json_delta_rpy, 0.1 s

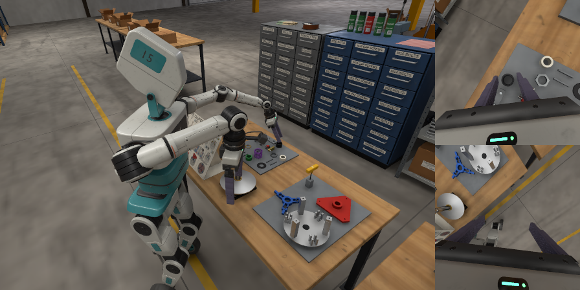R 446 -243 1185, 0 0 -100, 0 -100 0, 128. L 571 611 859, 41 -3 -91, -8 -100 0, 53. Base. Camera 583 -875 1789, -24 80 -56, 97 26 -5

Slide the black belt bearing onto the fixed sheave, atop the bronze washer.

{"left": {"rotation": {"roll": -0.1, "pitch": -0.1, "yaw": 0.1}}}
